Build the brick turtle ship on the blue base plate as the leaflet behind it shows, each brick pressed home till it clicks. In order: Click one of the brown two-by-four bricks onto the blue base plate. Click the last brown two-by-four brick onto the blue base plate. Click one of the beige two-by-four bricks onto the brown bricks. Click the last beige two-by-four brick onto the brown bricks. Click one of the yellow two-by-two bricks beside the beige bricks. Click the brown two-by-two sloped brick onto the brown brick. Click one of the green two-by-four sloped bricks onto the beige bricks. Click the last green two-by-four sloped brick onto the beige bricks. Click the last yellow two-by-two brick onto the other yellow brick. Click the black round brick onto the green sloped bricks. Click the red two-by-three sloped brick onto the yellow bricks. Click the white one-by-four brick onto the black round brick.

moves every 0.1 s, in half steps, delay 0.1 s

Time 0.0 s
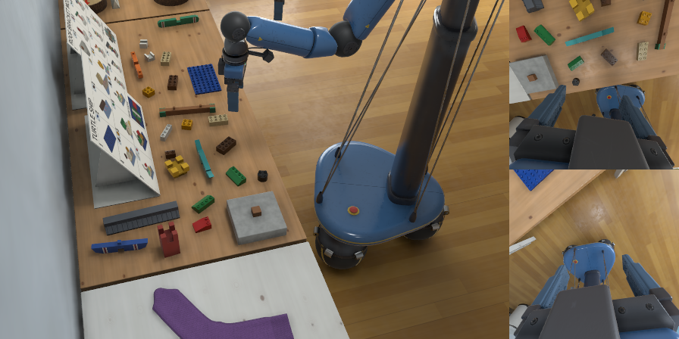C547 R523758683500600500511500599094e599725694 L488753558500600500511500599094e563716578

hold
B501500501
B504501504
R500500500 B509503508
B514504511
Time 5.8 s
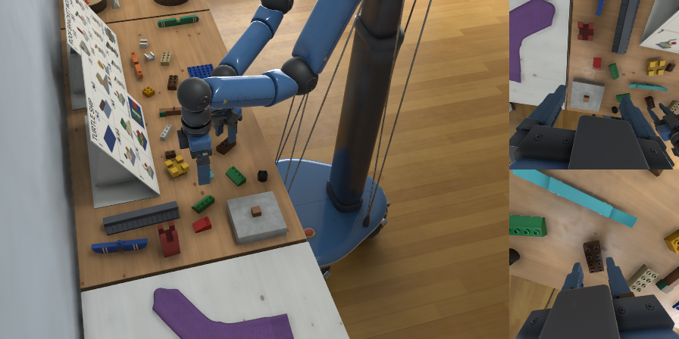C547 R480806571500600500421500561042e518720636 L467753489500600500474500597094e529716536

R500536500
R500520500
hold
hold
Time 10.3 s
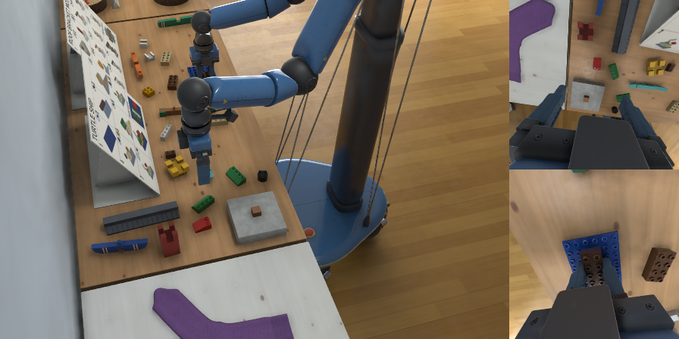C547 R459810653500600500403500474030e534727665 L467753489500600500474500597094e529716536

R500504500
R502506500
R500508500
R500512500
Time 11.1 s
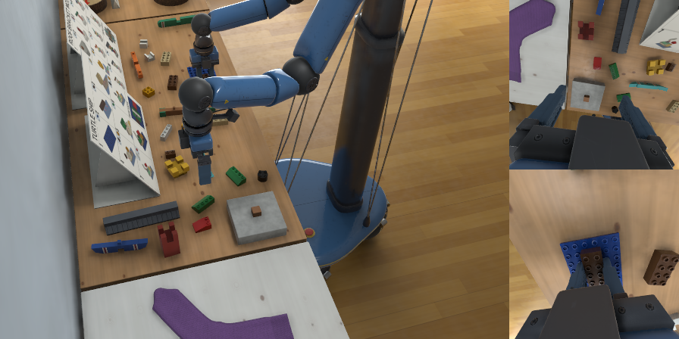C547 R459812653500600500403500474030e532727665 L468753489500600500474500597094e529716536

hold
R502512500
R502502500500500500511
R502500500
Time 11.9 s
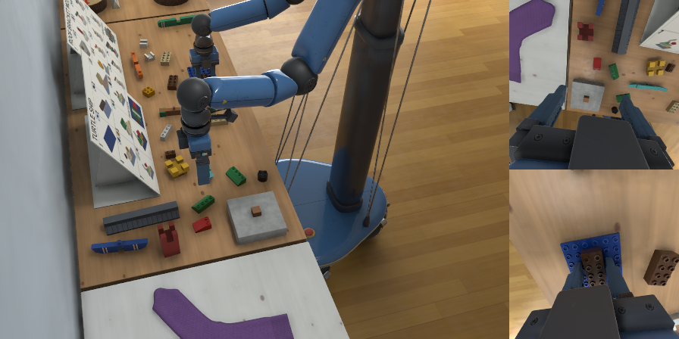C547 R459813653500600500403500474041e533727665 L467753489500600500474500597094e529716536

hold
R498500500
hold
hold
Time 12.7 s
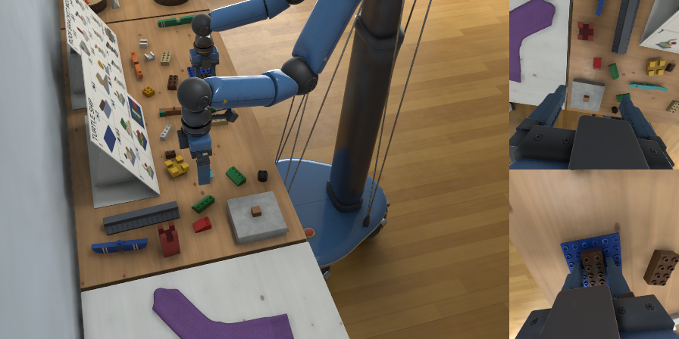C547 R459812653500600500403500474041e533727665 L467753489500600500474500597094e529716536

R498450500
R492438499500502500500
R472448498500508500500
R450466499500514500500
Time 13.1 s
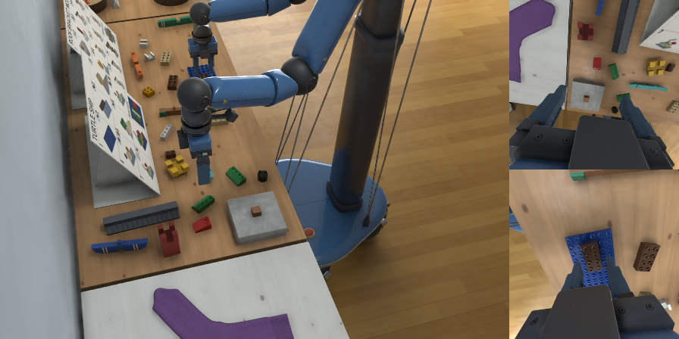C547 R457801653499600500403499475041e535727666 L467753489500600500474500597094e529716536

R425484500500520498500
R409496498500524498500
R409500498500524500500
R422502498500522500500
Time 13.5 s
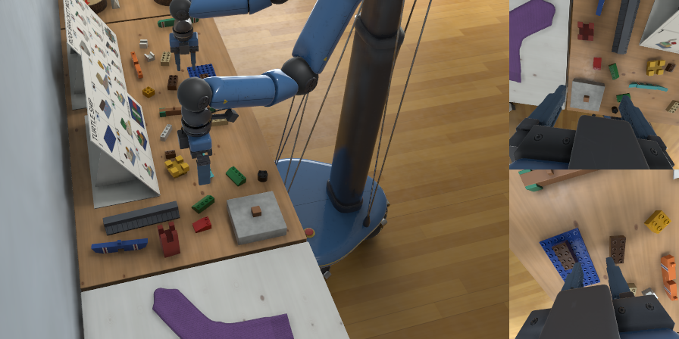C547 R440798652500600500400500491041e520726663 L467753489500600500474500597094e529716536

R448506499500514500500
R472512500500508502500
R488508500500504502500
R498502500
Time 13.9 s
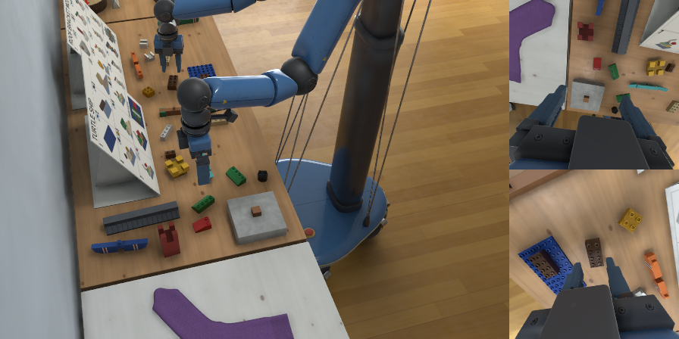C547 R430800652500600500400500501041e507722662 L467753489500600500474500597094e529716536

hold
hold
R500514500
R500532502
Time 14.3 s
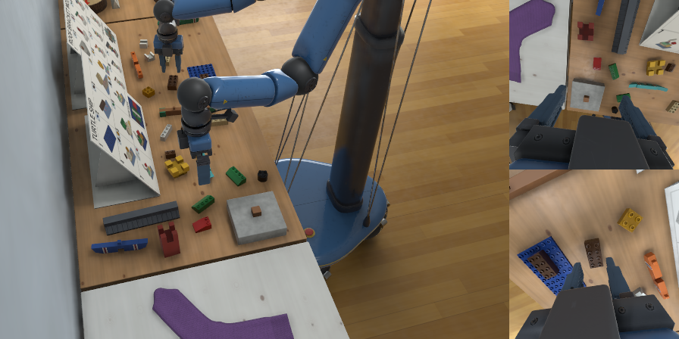C547 R429800652500600500400500501041e506722662 L467753489500600500474500597094e529716536

R500544502
R500550500
R502546500
R500534500
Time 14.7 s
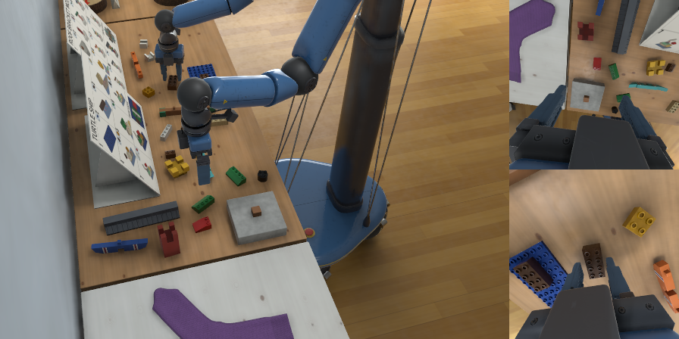C547 R429810652500600500400500501041e503721662 L467753489500600500474500597094e529716536

R500518500
R500504500
hold
R502500500500500500460
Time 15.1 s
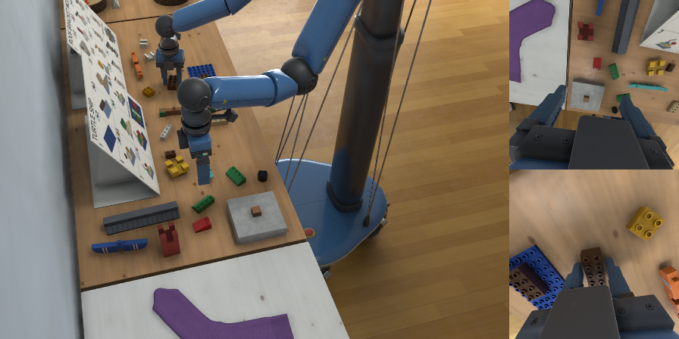C547 R429814652500600500400500501041e500720661 L467753489500600500474500597094e529716536

hold
hold
hold
hold
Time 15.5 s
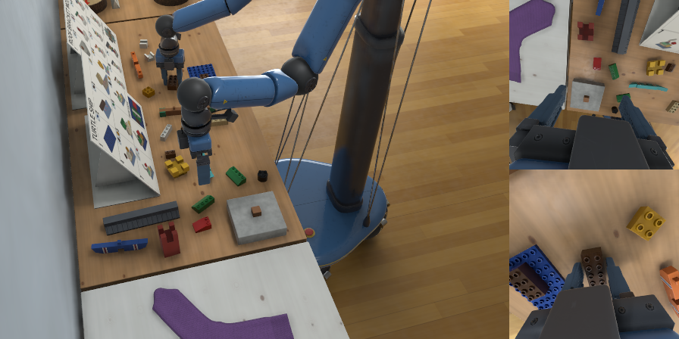C547 R429814652500600500400500501034e500720661 L467753489500600500474500597094e529716536

hold
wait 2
R500486500
R500470500
R502452500
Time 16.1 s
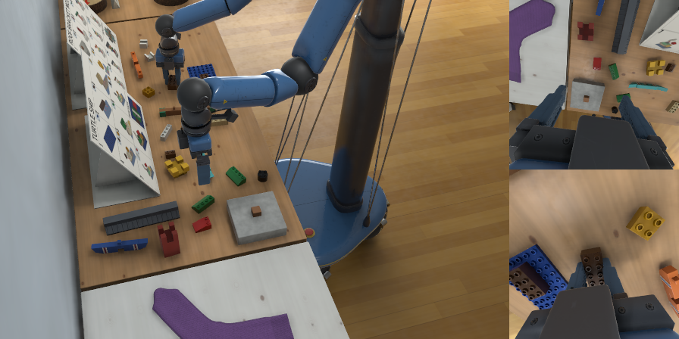C547 R429813652500600500400500501030e501720661 L467753489500600500474500597094e529716536

R506438503500498500500
R517440510500494500500
R533452523500490498500
R552474535500484498500
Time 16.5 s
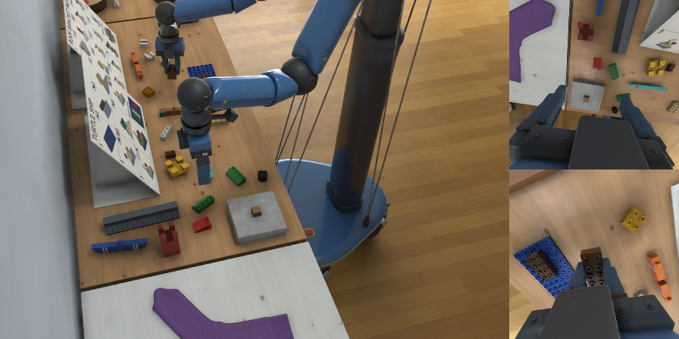C547 R431801653499600500400499499030e508723662 L467753489500600500474500597094e529716536

R567494545500480500500
R576502549500478500500
R574502548500476500500
R561516541500480500500
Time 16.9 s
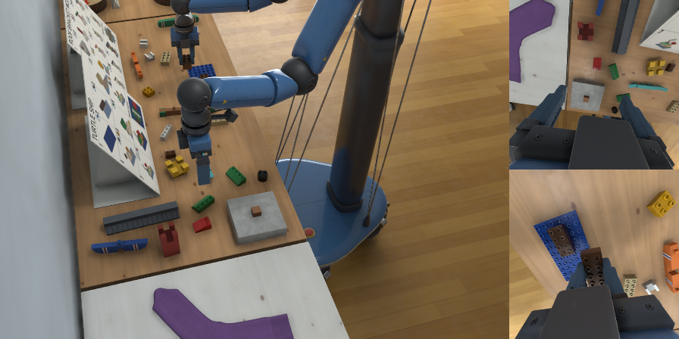C547 R445797662500600500401500485030e524726665 L467753489500600500474500597094e529716536

R543532528500488498500
R522534513502494498500
R505530505
R500518500
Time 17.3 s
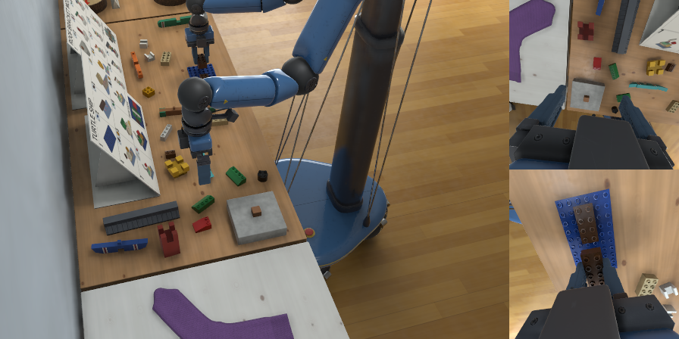C547 R455803669500600500403500474030e532727666 L468753489500600500474500597094e529716536

R500504500
hold
hold
hold
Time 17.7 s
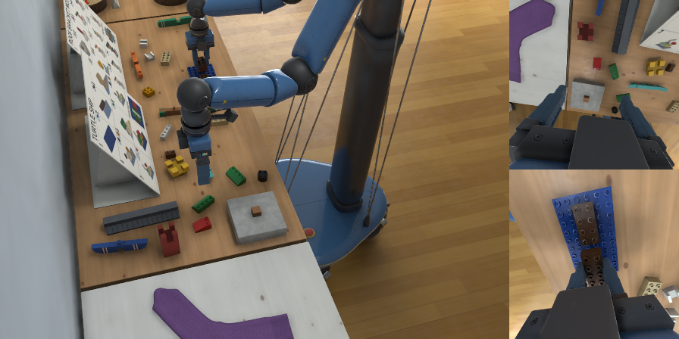C547 R454805669500600500403500474030e532727666 L467753489500600500474500597094e529716536

R500508500
R498516500
R498518500
R498516498
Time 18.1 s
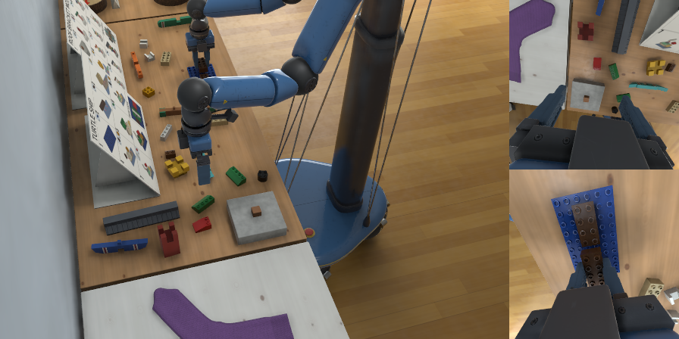C547 R455807669500600500403500474030e531727666 L467753489500600500474500597094e529716536

R500514498500498502500
R503510496
R503508496
R500506498
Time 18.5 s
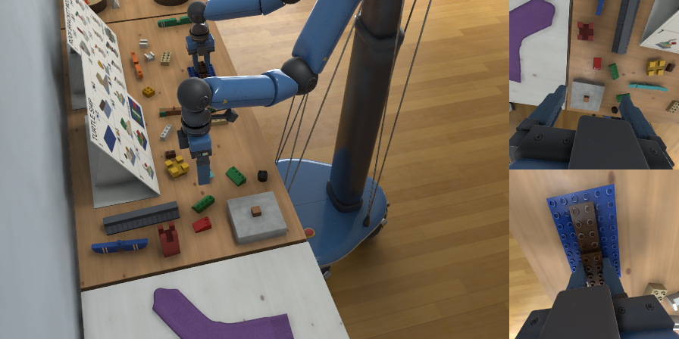C547 R454810668500600500404500473030e531727666 L467753489500600500474500597094e529716536

R500504500
R500506500
R500510500
R500512500
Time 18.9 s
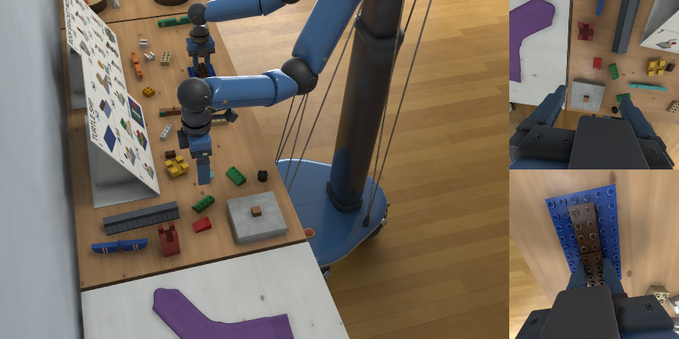C547 R455812668500600500404500473030e530727666 L467753489500600500474500597094e529716536

R500522502
R500530502
hold
hold
